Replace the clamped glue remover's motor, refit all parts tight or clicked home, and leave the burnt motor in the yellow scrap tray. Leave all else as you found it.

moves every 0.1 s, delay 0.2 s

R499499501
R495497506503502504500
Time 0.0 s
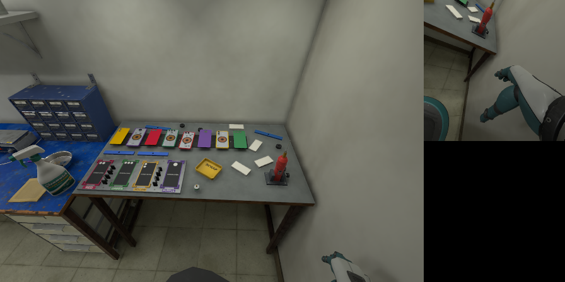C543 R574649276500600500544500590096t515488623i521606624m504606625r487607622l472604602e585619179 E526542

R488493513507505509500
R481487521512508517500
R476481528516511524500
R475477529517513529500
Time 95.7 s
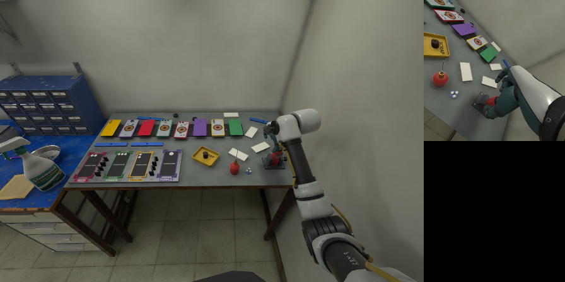C544 R557634385500600503477497597040t515508620i515582616m506543574r490540566l479539559e569620290 E487542

R481555492t500506497i501497498m500500499r500500499
R486559494t500502498i500498499m500501500r500499500
R489551495500500500500t500501498i500498498m499500500r500499500
R492537496i500499500m500500501r500500501
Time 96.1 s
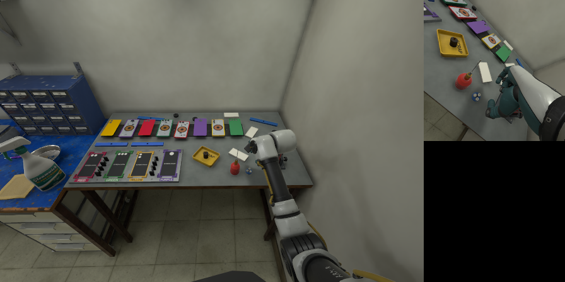C544 R546650381499600502477498597027t516518608i516577609m506543574r490540566l479539559e557629282 E487542

R496522497t500502499i500497499m500499500r500501500
R499509499t500508498i501491497m500500497r500501498l500501498
R500503499t500502499i500497499m500500499r500500499l500501500
Rt500499500i499503501m500500501r500500501l500500501
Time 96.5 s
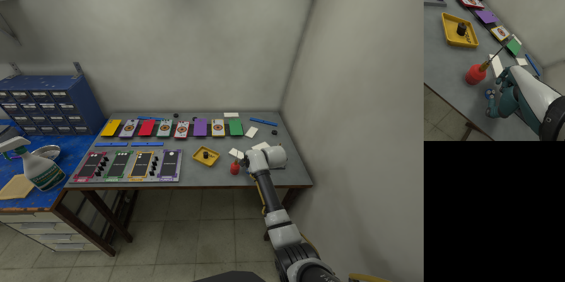C544 R543668380499600502477498597023t516520606i517572607m506543574r490540566l479539559e552632277 E487542

Ri499505502m500500502r500500501
hold
hold
hold
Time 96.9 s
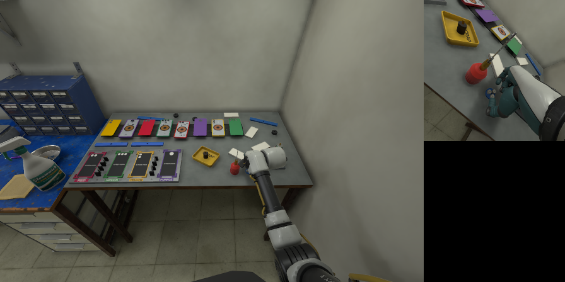C544 R543669380499600502477498597022t516521606i517573607m506543574r490540566l479539560e552632277 E487542

R499502499500499500500
R500505500500497500500
R500507500
R500506500
R499507499
R499506499
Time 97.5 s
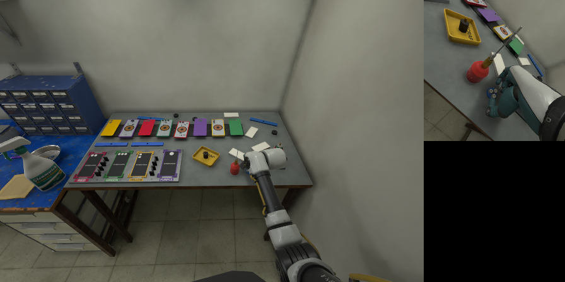C544 R543671380499600502474498597023t516520606i516573608m506543574r490540566l479539560e552632277 E487542

R499503499
hold
hold
Rt501505500i501495500
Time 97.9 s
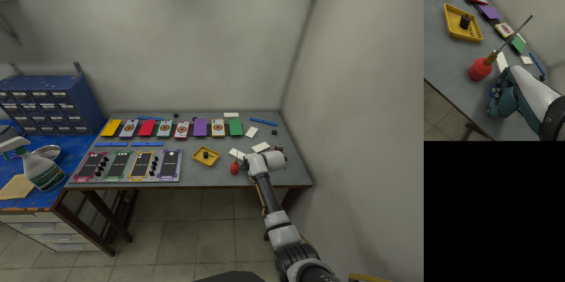C544 R543674380499600502474498597023t516520606i516573608m506543574r490540566l479539560e552632277 E487542

hold
Ri501495500
Rt500502500i500495500
Ri500495500
Rt500502500i500495500
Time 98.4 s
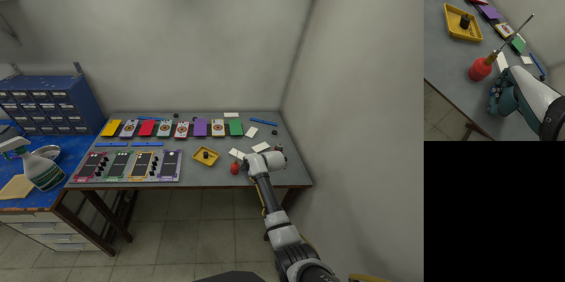C544 R543674380499600502474498597016t517524606i517569608m506543574r490540566l479539560e552632277 E487542

Rt500500499i500499499
Rt500503499i500497498m500500498r500500498l500500498
Rt500505498i501495497m500500497r500500497l501500497
Rm500500497r500500497
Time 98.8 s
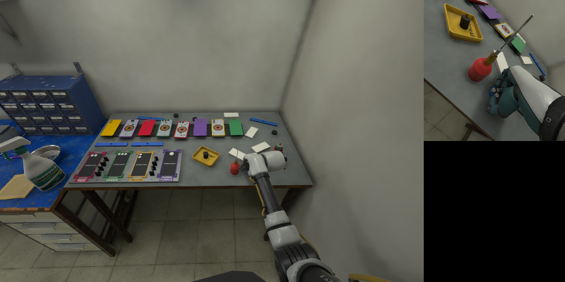C544 R543674380499600502474498597014t517525607i517565608m506543574r490540566l479539560e552632277 E487542

Rt500506498i501492497m500500497r500500497l501501497
Rm500500497r500500497
Rm500500497r500500497l500500498
Rm500500497r500500497l500500498
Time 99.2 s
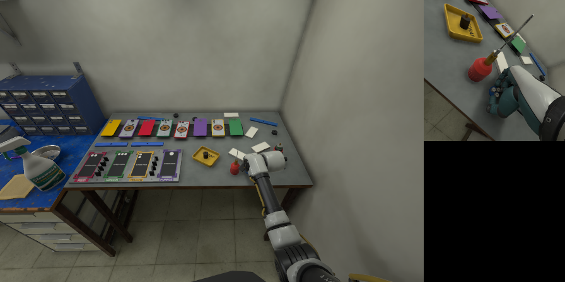C544 R543674380499600502474498597014t517526607i517566608m506543571r490540563l479539556e552632277 E487542

hold
Rm500500497r500501497l500501498
R500495499t500505498i501493498m500500497l500501498
R500489499
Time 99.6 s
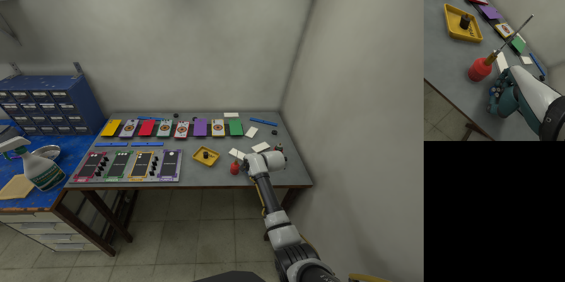C544 R543674380499600502474498597014t517526607i517566608m506544567r490540559l479540554e552632277 E487542

R500481499t500504498i501494498m500501498r499501499l500501499
R500473499i501494497l500501499
R503465500r500501499
R506460502r500501499
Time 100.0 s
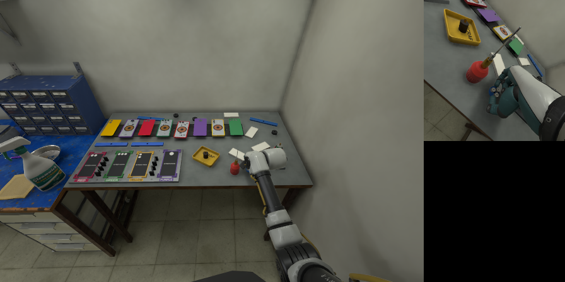C544 R543669380499600502474498597014t517526607i517566609m506544564r490541557l478541552e553632277 E487542

R507457503r500501500
R508456503
R509457503
R512459504l501500501
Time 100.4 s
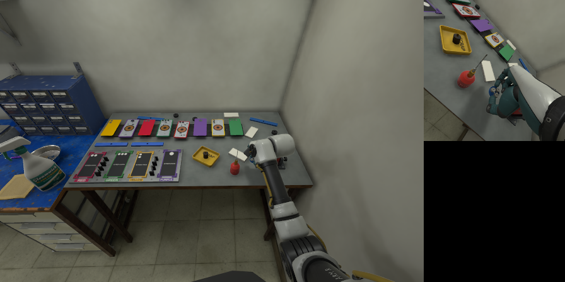C544 R545655381499600502474498597014t517526607i517566608m506545563r490542556l478542551e556629281 E487542

R520465507500501500500m500500501
R529474510i501495498
R536485513t500503498
R539493514500501500500
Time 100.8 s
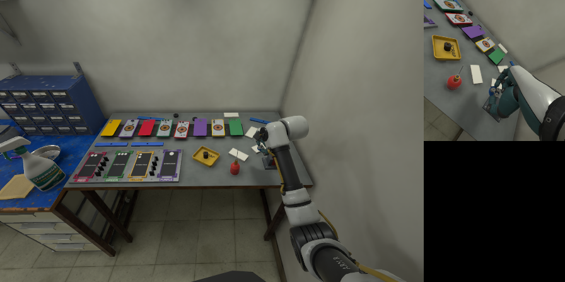C544 R553638384499600502475498597014t517526607i517566608m506545564r490543557l479542552e563624287 E487542

R539498514
R537499513
R525502508
R511505503
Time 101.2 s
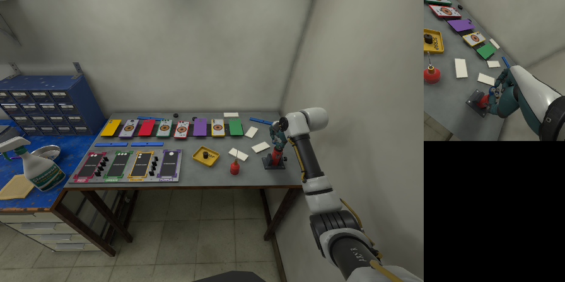C544 R567635389499600501476499597014t517526607i517566609m506545564r490543557l479542552e574617291 E487542

R502504500
R499502499
hold
hold
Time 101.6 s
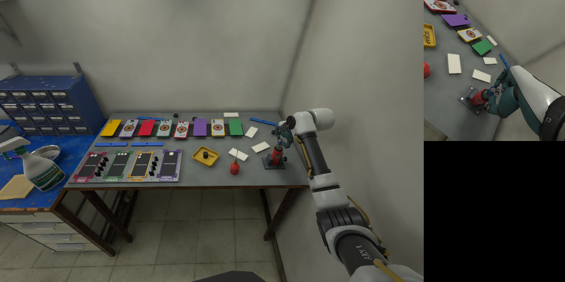C544 R574638392499600502476498597014t517526607i517566609m506545564r490543557l479542552e577614292 E487542

hold
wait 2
R499501499
R499503499
R499504499
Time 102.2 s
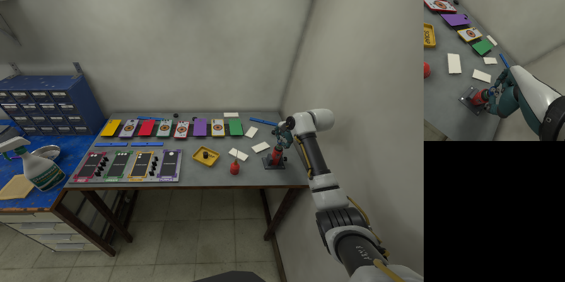C544 R574638392499600502476498597014t517526607i517566609m506545564r490543557l479542552e577614292 E487542

R499502499
hold
R500499498
hold
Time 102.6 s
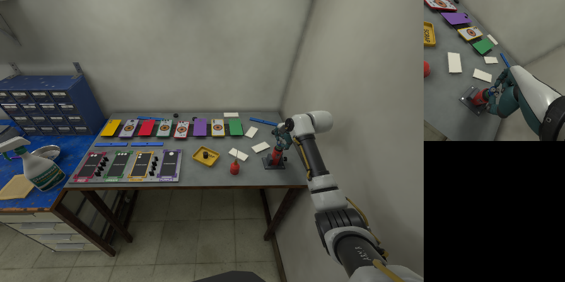C544 R574640392499600502476498597014t517526607i517566609m506545564r490543557l479542552e576615292 E487542

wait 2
R499499499t500501499i501497499
Rt500500501i500499500
Rt500498500i500502500
Rt499495501i499505500
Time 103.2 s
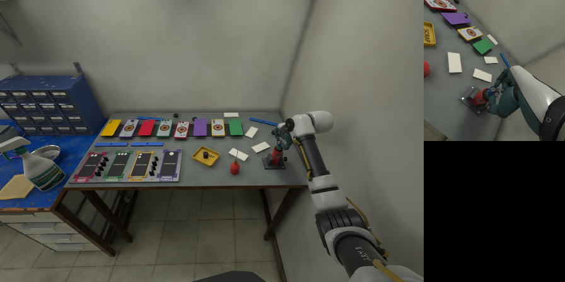C544 R574640392499600502476498597014t517526607i518566609m506545564r490543557l479542552e577615292 E487542

Rt499493500i499508500m500499502r500499502l500499502
Rt499496499i499506499m500499505r500498503l500498503
Rt500499499i500502499m500500506r500497504l500499502
Rm500500506r500497504l501498503
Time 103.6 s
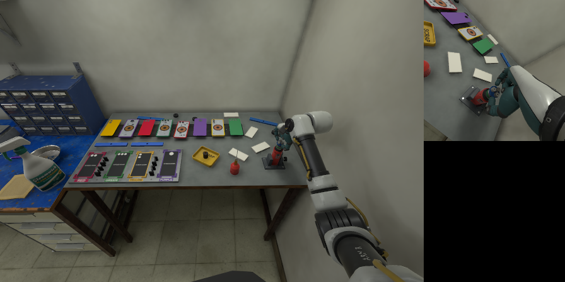C544 R574640392499600501476498597021t517522607i517571609m506544565r490542557l479542552e576615292 E487542

R500496499m500500505r500498503l501498503
R500494499r500500502l501498503
R499489499500499500500m500500502r500500502l500500502
R499485498500496500500
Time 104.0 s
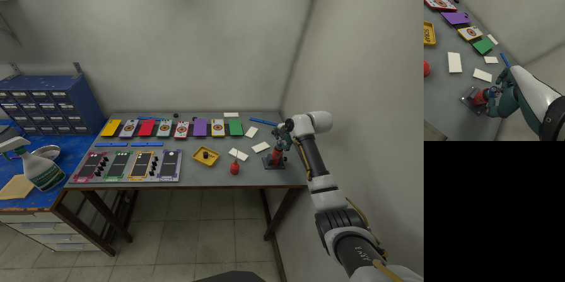C544 R574640392499600502476498597023t517520606i517573608m506544572r490539562l479539556e576615292 E487542

R500484498500490500500r500501502l500500501
R500485498500483500500l500500501
R500486498500479500500l500500501
R500487497500478500500r500501501l500501501
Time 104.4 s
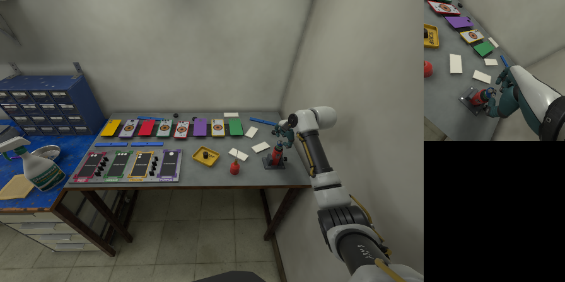C544 R574636392499600501470499595022t517521606i517573608m506544574r490539564l479539558e578613293 E487542

R500488497501480500500
R500490498501484500500
R500492498500490500500
hold
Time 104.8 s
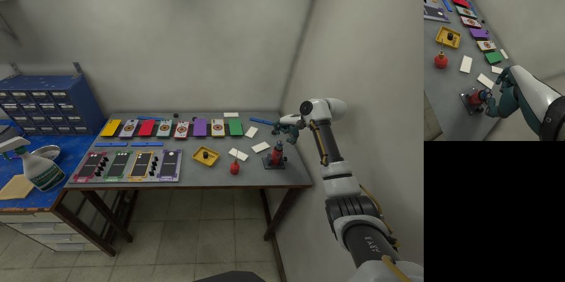C544 R574631391499600501445499584022t517521606i517573608m506544574r490540566l478539559e581607297 E487542

R499498499500499500500
hold
hold
Rt500500501i500501502m500500501
